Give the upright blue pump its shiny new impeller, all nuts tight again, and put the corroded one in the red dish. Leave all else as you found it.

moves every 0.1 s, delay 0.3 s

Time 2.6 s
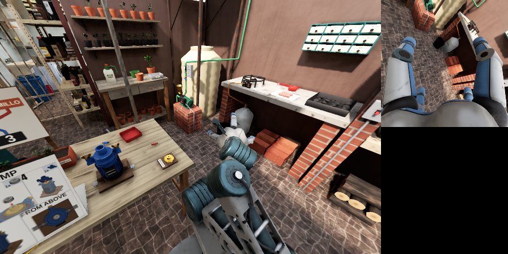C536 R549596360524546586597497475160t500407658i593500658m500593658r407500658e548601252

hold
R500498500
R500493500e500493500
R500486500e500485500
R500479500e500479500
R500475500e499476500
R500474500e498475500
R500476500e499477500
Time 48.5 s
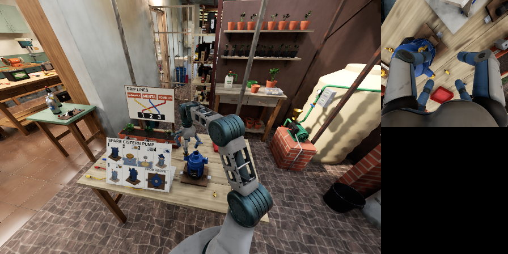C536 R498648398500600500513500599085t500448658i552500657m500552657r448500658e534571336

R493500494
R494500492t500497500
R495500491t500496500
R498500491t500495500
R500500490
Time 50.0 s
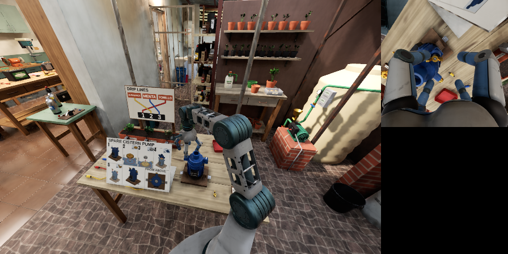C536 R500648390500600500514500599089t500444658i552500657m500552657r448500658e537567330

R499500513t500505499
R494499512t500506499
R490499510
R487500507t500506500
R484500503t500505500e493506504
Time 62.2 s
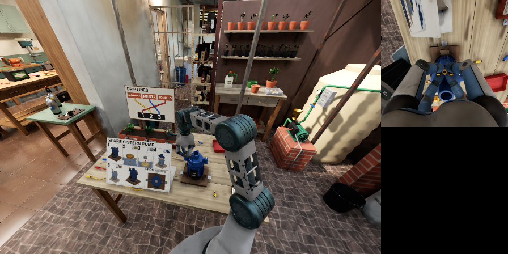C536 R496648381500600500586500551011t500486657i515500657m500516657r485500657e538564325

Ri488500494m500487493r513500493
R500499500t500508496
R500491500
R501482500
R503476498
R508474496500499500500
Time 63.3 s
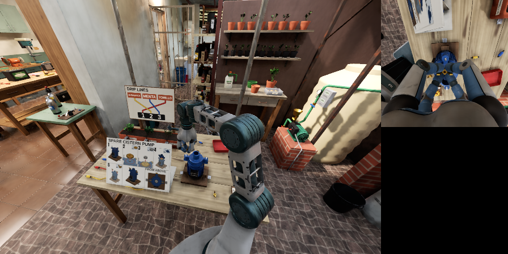C536 R500637379500600500586500552011t500486657i515500657m500515657r485500657e542561321

R545509480499497499500
R543515481499497499500
R541521482499497500500
R538528483500498500500
R535533485500498500500
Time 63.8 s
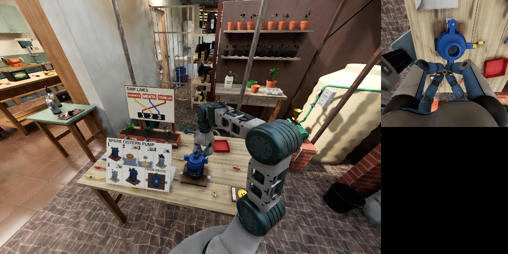C536 R522636369500600500583500556011t500486657i515500657m500515657r485500657e556558306

R530537487500497500500
R526541488500497500500e507505500
R521544490500497500500
R518546492500498500500
R513548495500498500500
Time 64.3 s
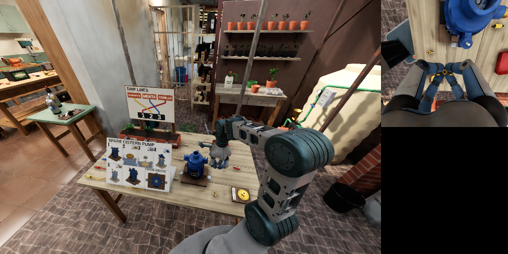C536 R542652361500600500580500560011t500486657i515500657m500515657r485500657e564557298

R509548496500497500500
R506545497
R504541498501498500500
R502534499
R500526500e497513515
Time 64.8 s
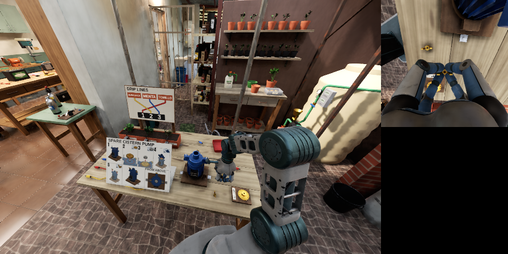C536 R551677357500600499577501564011t500486657i515500657m500515657r485500657e564561307

R500518500e498509510
R500511500e498506508
hold
hold
hold
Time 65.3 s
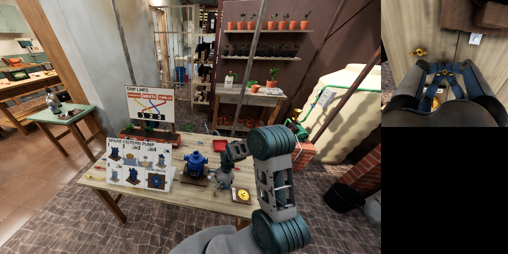C536 R552694356500600500576501565011t500486657i515500657m500515657r485500657e561568319

Rt500506497i490500495m500490495r510500495
Rt500502499i497500498m500497498r503500498
Rt500499500i501500500m500501500r499500500
Rt500497500i503500500m500503500r497500500
Rt500495500i505500500m500505500r495500500
Rt500490500i509500500m500509500r491500500
Rt500489500i510500500m500510500r490500500
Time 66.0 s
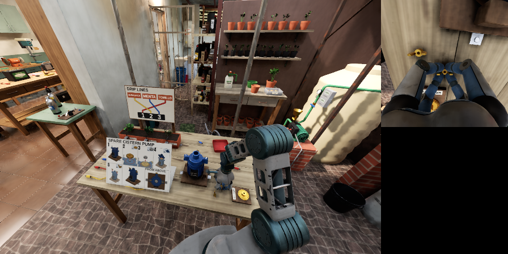C536 R552695356500600500576500565012t500485657i516500657m500516657r485500657e561568319

Rt500490501i509500501m500510501r490500501
Ri507500501m500507501r493500501
R500501500t500499501i502500501m500502501r497500501
Rt500502499i496500499m500496499r504500499
Rt500506497i489500496m500490496r510500496
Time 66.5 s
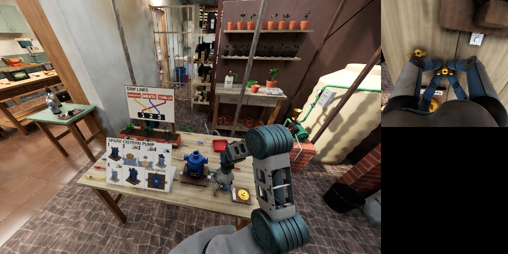C536 R552695356500600500576500565033t500474657i525500657m500526657r475500657e561568319

Rt500509496i486500494m500486494r514500494
hold
R500496500t500503499i495500498m500495498r505500498
R500487500t500494502i506500502m500506502r494500502
R500477500t500485503i517500504m500517504r483500504
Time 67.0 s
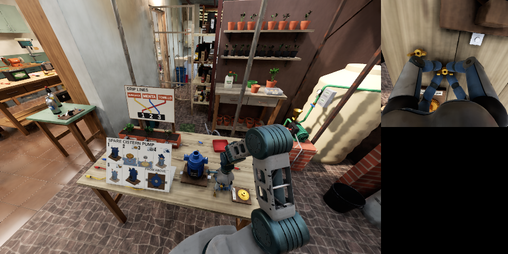C536 R552695356500600500576500565020t500479654i517500653m500518653r483500653e561568319

R499468500t500482504i522500505m500522505r478500505
R498460501i518500503
R497454502t500493501
R495450503
R493449504r498500500
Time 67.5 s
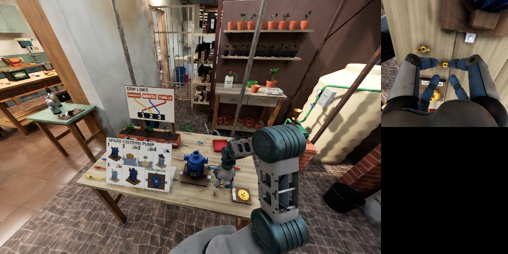C536 R552684356500600500576500565047t500466657i532500657m500532656r469500657e563564313

R490450506
R485452508
R481453511
R476456513
R470462516
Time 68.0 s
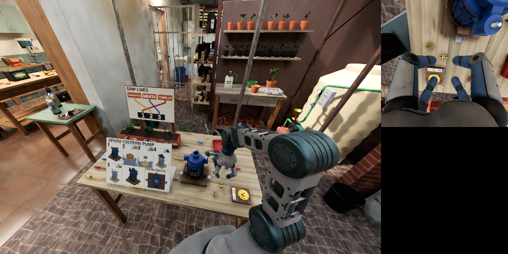C536 R548657358499600501576500565058t500461658i538500657m500538658r462500658e565558298

R464469520
R460476522
R457486523
R457495523
R462502520e479508528
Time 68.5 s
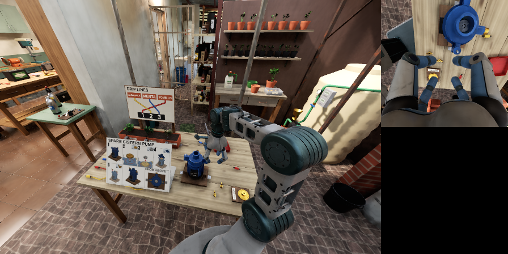C536 R533637367499600500576500565058t500461658i538500657m500538658r462500658e561557300

R470507516
R480509510
R487508507501500500500
R494505504
hold
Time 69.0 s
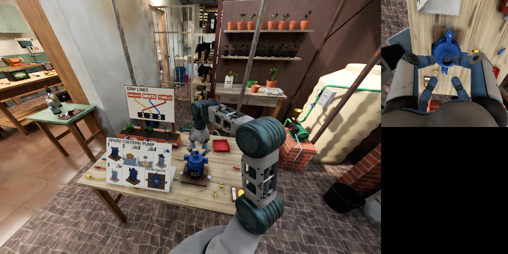C536 R513636377500600499576500565058t500461658i538500657m500538658r462500658e550560315

hold
hold
hold
R500510499
R500520500
R500522500
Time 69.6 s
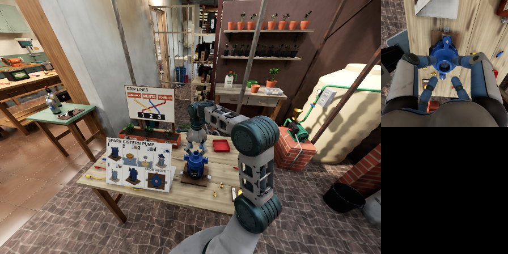C536 R511638378500600500576500565058t500461658i538500657m500538658r462500658e548561317

R500517500
R500509500
hold
hold
hold
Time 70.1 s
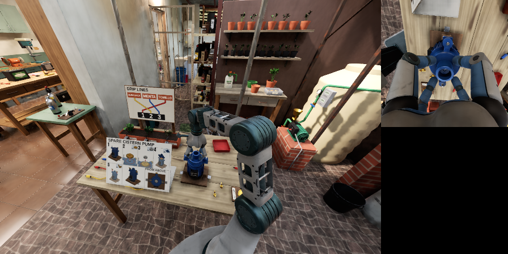C536 R511646378500600500576500565058t500461658i538500657m500538658r462500658e547561318

Rt500505500i495500500m500495500r505500500
hold
Rt500505500i495500500m500495500r505500500
Rt500505500i495500500m500495500r505500500
Rt500505500i495500500m500495500r505500500
Rt500505500i495500500m500495500r505500500
Rt500505500i495500500m500495500r505500500
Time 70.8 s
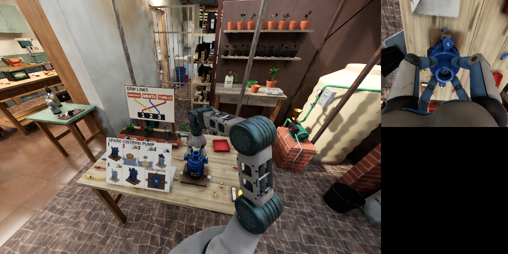C536 R511646378500600500576500565049t500466658i534500657m500534658r466500658e547562318

Rt500505500i495500500m500498500r505500500
Rt500501499i499500499m500498499r502500499
Rt500508496i488500494m500486494r513500494
Rt500515492i477500488m500475488r523500488
Rt500520490i470500484m500469484r530500484
hold
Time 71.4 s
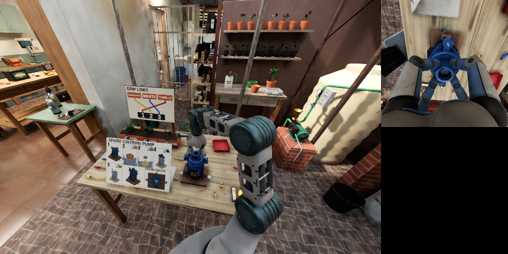C536 R511646378500600500576500565038t500472658i529500658m500530658r471500658e547562318

Ri472500485
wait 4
R500498500
hold
hold
R500489500
R500479500
R501470500
R503466501
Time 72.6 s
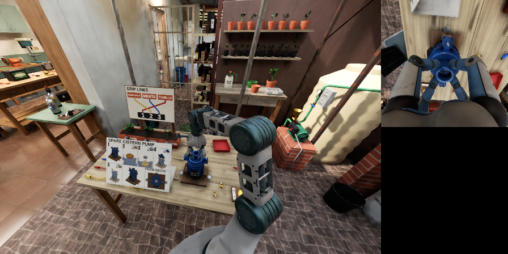C536 R511647378500600500576500565035t500474656i527500656m500527657r473500657e547562318

R509469504
R516478509
R525492514
R532503518
R537512521
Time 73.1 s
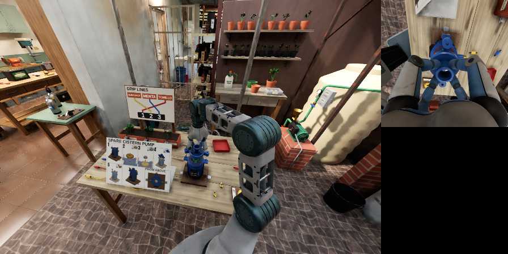C536 R513633379500600500576500565035t500474656i527500656m500527657r473500657e549560316

R539519522
R538525522e512510515
R537528521
R535530519
R533533518
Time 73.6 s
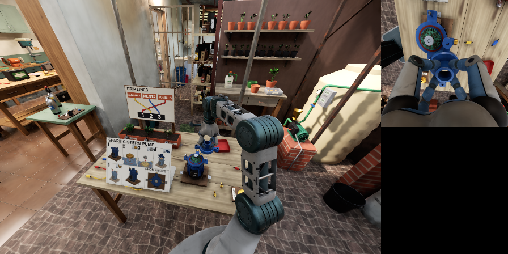C536 R530636389500600500576500565035t500474656i527500656m500527657r473500657e553562321

R531536517
R529538516
R525540515
R522542513t500518492m500470484
R517542509
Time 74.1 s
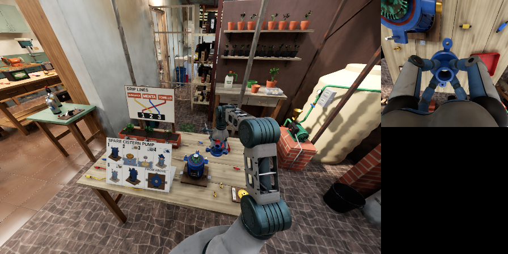C536 R549655399500600500576500565035t500474656i527500656m500527657r473500657e559569331

R511540506e506522515
R506533503e504519512
R502526501
R500517500
R499510500
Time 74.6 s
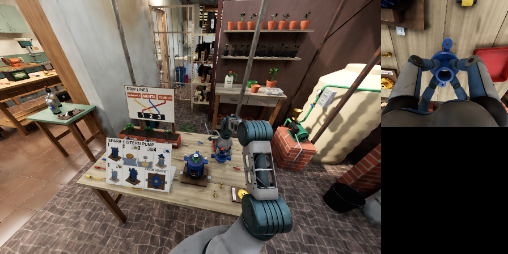C536 R560678405500600499576501565035t500474656i527500656m500527657r473500657e562579341

R500503499
hold
hold
R500499500t500513494i479501490m500477489r522501489
Rt500505498i493500497m500492497r508500497
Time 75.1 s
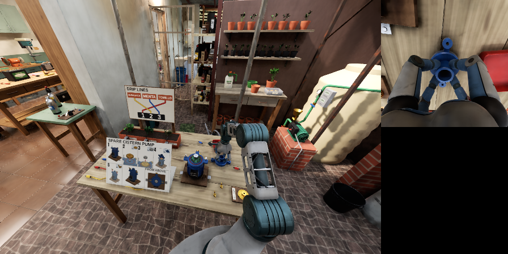C536 R560687406500600500576500565035t500474656i527500656m500527657r473500657e563583344

R500499500t500499500i501500500m500501500r499500500
Rt500497500i503500500m500503500r497500500
Rt500495500i505500500m500505500r495500500
Rt500492500i508500500m500508500r492500500
Rm500506500
Ri504500500r496500500
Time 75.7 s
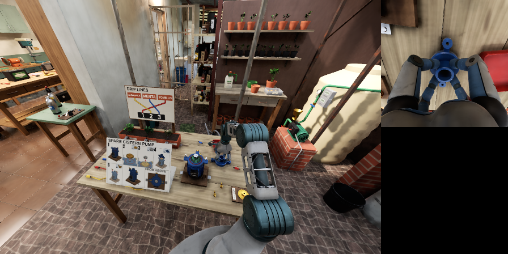C536 R560687406500600500576500565039t500472657i529500657m500530657r471500657e563583345

hold
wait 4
R500501500
hold
hold
hold
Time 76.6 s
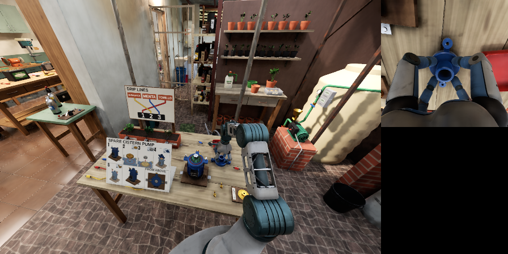C536 R560687406500600500576500565054t500464657i536500657m500536657r464500657e563583345

R500489500t500509500i491500500m500495500r504500500
R499478500500501500500
R498470499500506500500t500504500i497500500m500495500r504500500
R496466498500512500500t500503500i497500500m500495500r504500500
R491465495499517500500m500495500r504500500
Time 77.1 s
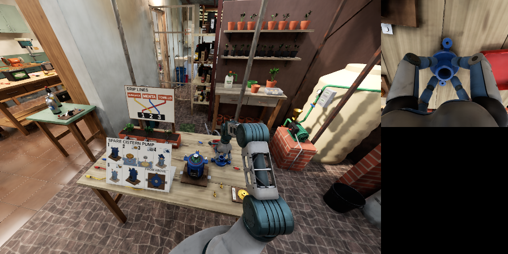C536 R560684406500600500576500565048t500468657i533500657m500535657r465500657e563583344

R486466491499519500500r504500500
R481469489500519500500t500504499i493500498m500493498r507500498
R479472488500518500500t500500501i499500500m500499500r502500500
R476474486499518500500t500505498i492500497m500491497r508500497
R475475486499519500500t500498501i502500501m500502501r499500501
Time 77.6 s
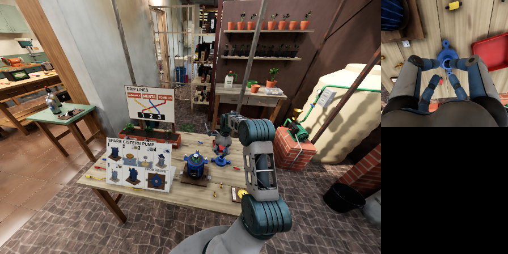C536 R556667403500600500590500543036t500473657i528500657m500528657r471500657e561574337

R474477485499519500500
R472478484499518500500
R472479485500518500500e494493485
R471481484500519500500
R472482483500519501500
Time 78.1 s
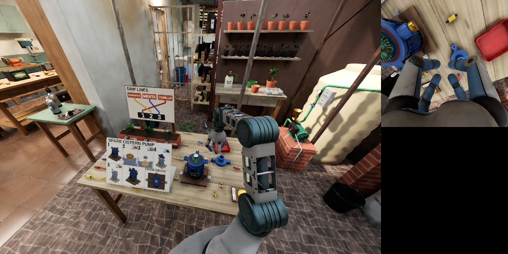C536 R542653395500600500600500509034t500473657i526500657m500526657r474500657e556566329

R470483484499518501500
R470484483499518500500
R470486483499519500500
R469489482500516500500
R471493484500512500500
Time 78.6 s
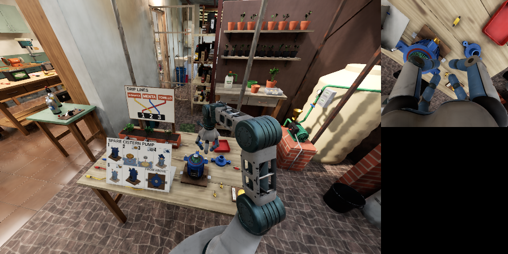C536 R527643387500600500597500475035t500473658i527500657m500527657r473500657e552562321

R478500487499507500500
R485506492
R492506496
hold
hold
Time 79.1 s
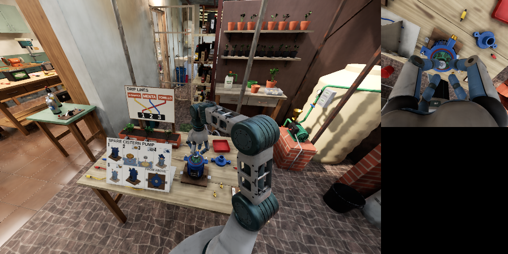C536 R513640379500600500589500454035t500472658i527500657m500527657r473500657e548560317

hold
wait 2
R500510500
R500519500
R500520500
R501516500
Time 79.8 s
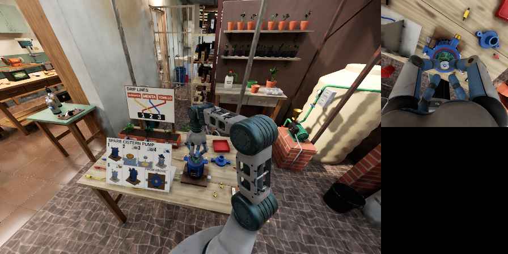C536 R511641378500600500589500454035t500472658i527500657m500527657r473500657e547560317

R501509499
R500503500
hold
hold
Rt500505500i496500500m500495500r504500500
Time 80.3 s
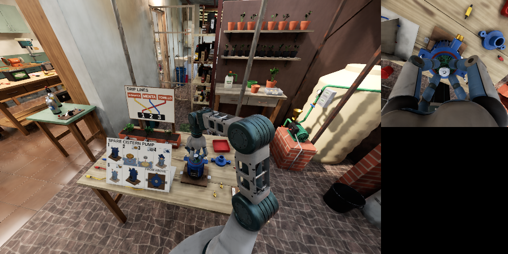C536 R512650378500600500589500454036t500472658i527500657m500527657r473500657e546561319

R500500500500499500500
R500500500500498500500t500506500m500495500r505500500
Rt500506500i496500500m500495500r505500500
R500500500500498500500t500505500i496500501m500495500r505500500
R500500500500496500500t500501499m500495500r505500500
R500500500500490500500t500503499i498500499m500497499r502500499
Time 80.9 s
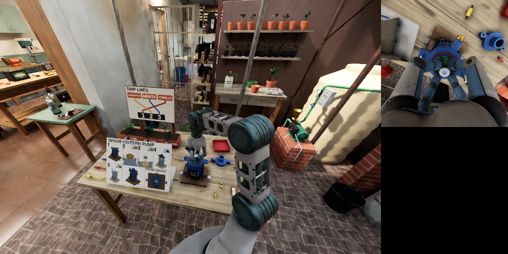C536 R512650378500600500590500455025t500478658i523500657m500522657r477500657e546561319

R500500500500481500500t500507496i492500495m500491495r508500495
R500500500500466500500t500512495i486500492m500485492r514500492
R500500500500453500500t500513494i484500492m500483491r516500492
R500499500500448500500
R500499500500447501500e503503500
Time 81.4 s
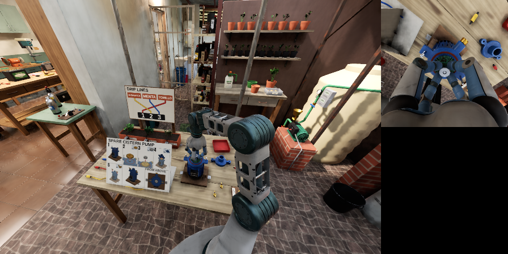C536 R511650378500600500597500477021t500480658i521500657m500520658r480500657e546561319

R500499500500446501500t500511495
R500499500500446500500
R500499500500446500500
R500499500500446500500
R500499499500446500500
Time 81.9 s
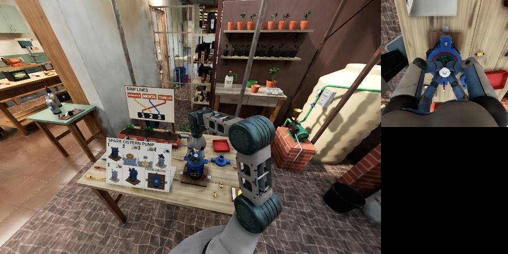C536 R511649378500600500574500567020t500481657i521500657m500520657r481500657e547562319

R499499499500447500500
R499499499500447500500
R499499499500446500500e502504500
R499499499500446500500
R500499499500446500500
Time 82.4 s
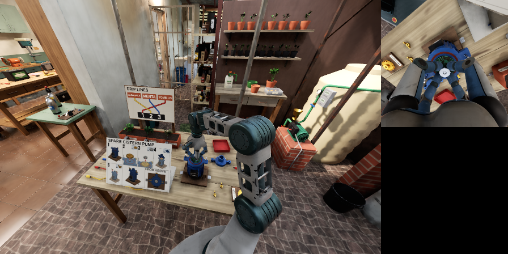C536 R512649378500600500485500599020t500481657i520500657m500520657r481500657e547562319

R499499499500446500500
R499499499500446500500
R500499499500446500500
R500499499500447500500
R500499499500447500500
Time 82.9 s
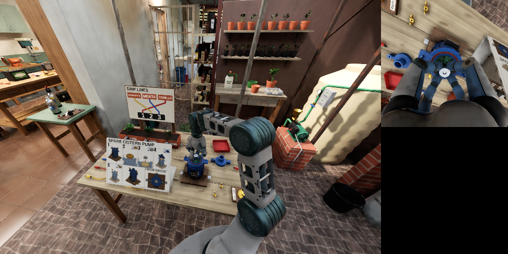C536 R512650378500600500408500540020t500481657i520500657m500520657r481500657e547563319

R500499499500446500500
R500499499500446500500
R500499499500447500500e501502499
R500499499501447500500
R500499499501448500500
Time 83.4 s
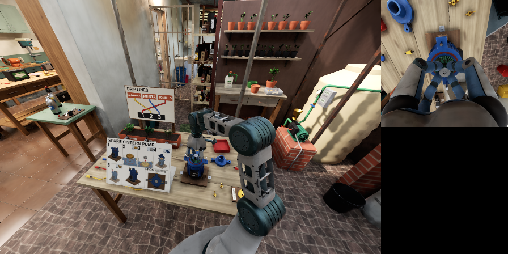C536 R512649378500600500416500445020t500481657i520500657m500520657r481500657e547563319

R500499499500457499500
R500499499500469499500
R500499499500483500500
hold
hold
